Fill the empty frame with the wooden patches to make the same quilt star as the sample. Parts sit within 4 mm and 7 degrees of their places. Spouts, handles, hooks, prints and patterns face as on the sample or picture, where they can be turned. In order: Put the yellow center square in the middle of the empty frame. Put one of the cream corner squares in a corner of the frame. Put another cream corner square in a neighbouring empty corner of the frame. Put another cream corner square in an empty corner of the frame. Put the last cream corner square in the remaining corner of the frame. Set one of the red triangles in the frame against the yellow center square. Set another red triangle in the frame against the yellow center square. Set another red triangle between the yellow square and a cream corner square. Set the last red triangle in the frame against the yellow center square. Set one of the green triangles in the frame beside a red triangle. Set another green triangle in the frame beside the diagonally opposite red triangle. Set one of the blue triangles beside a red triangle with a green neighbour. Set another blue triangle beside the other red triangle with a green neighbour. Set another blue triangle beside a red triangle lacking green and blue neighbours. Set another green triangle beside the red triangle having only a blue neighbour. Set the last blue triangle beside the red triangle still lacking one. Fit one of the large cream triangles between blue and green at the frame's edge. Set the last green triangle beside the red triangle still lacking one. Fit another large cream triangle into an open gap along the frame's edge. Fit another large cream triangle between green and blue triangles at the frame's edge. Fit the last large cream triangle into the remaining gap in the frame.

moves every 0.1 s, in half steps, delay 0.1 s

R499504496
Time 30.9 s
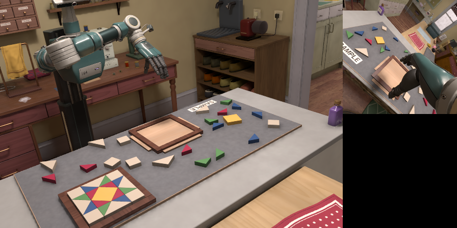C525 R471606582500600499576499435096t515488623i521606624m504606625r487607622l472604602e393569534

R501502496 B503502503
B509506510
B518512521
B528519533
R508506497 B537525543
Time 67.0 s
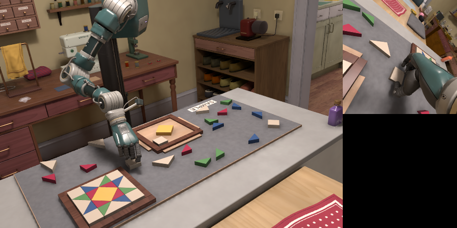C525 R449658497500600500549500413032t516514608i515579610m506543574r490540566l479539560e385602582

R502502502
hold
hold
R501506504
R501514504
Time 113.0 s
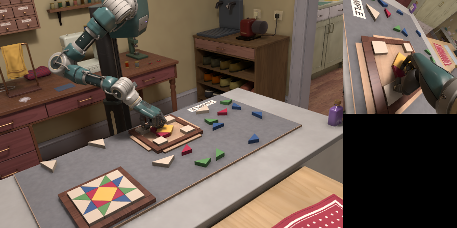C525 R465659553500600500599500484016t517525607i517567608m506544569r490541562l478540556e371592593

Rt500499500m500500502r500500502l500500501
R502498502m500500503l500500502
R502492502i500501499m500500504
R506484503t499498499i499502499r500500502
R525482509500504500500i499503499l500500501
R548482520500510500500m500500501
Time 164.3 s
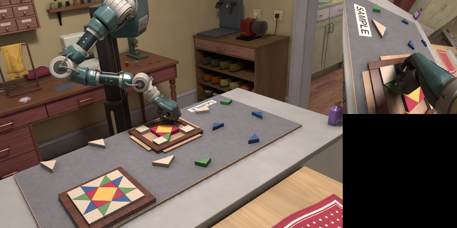C525 R483659567500600500599500486002t518533607i519556608m507543574r490540566l479539559e378591573

Rt499503500i500496500
Rt499504499
R502496502t500504499
R502488502t500504500
R512480502500498500500t500496500i499508499
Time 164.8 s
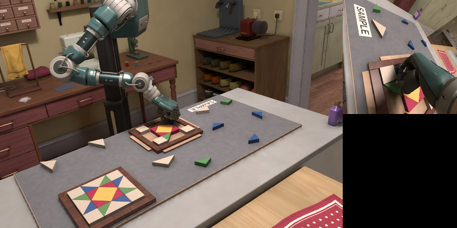C525 R483658567500600500599500486000t517538606i519552608m507544574r490540566l479539559e378591572

R534478504500494500500t500490501i498514499
R562478506500488500500t500485501i498518500
R584482507500484500500t499488499i498515500
R598486508500480500500t499491500
R606492509500480500500
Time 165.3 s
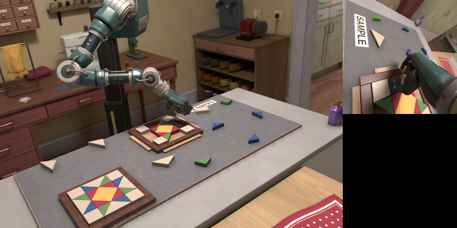C525 R496653568500600500600500495018t517524606i517571608m507544574r490540566l479539559e388594565

R610494510500480500500t500498500
R610494510500480500500
R610496510500480500500
R610498510500480498500e612526490
R610498510500480498500e611524500
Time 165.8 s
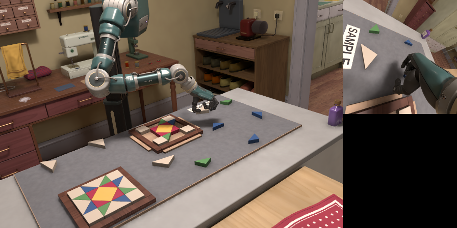C525 R521652570499600500599501511022t517521606i516573608m507544574r490540566l479539559e416603554

R610498510500480498500
R610500510500480498500
R610502510500480498500
R608504510500480498500
R608506510500480498500
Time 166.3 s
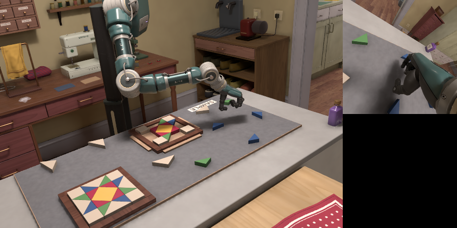C525 R553653572500600500595500530022t517521606i516573608m507544574r490540566l479539559e446606556

R602508509498480498500
R595508510498482500500
R580512508500482500500
R564514506500480498500
R540516503498482498500
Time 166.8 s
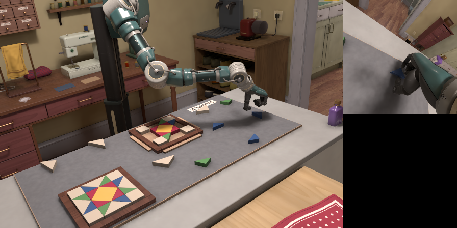C525 R577656574499600500588501547022t517521606i516573608m507544574r490540566l479539559e473602564

R520514504498488498500
R505512505
R498506502500498500500
hold
hold
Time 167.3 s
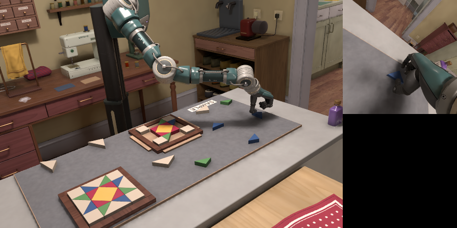C525 R581659575500600500584500554022t517521606i516573608m507544574r490540566l479539559e482599567

hold
R498504504
R498512504
R498514504
R498510504
hold
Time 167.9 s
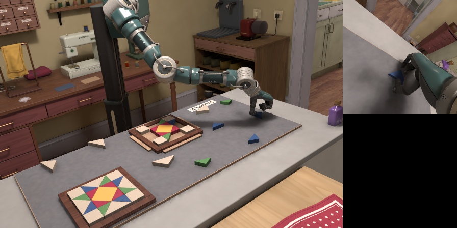C525 R581661575500600500584500554022t517521606i516573608m507544574r490540566l479539559e482599568

hold
hold
Rt501505500i501495500
hold
Rt500504500i500495500
Rt500502500i501495500
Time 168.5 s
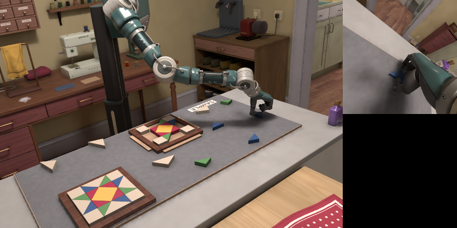C525 R581662575500600500584500554017t517524606i517570608m507544574r490540566l479539559e482600568

Ri501495500
Rt499498500i500499500
Rt500499499i500499499m500500498r500500499l500501499
Rt500503499i500497499m500500497r500500497l500500498
Rt500503499m500500497l500500498
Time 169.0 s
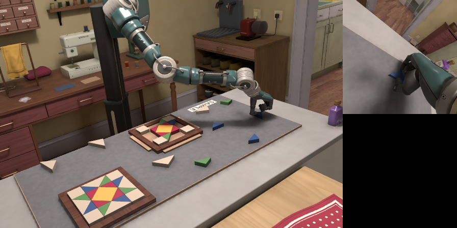C525 R581662575500600500584500554016t517524606i517566608m507544573r490541565l479539559e482600568

Rm500500497r500500497l500500498
Rt500502499l500501498
hold
Rt500501499
R499496504
R499490504
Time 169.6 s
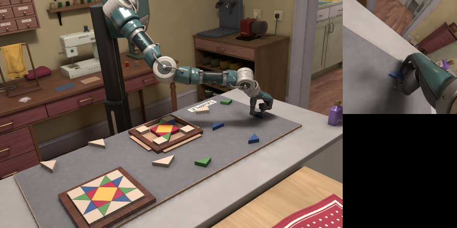C525 R581661575500600500584500554015t517525607i517567608m507544570r490540562l478540556e482600568

R490478501500502500500
R475468493500506498500
R451466486500510498500
R428472479500514500500
R412476475500516502500
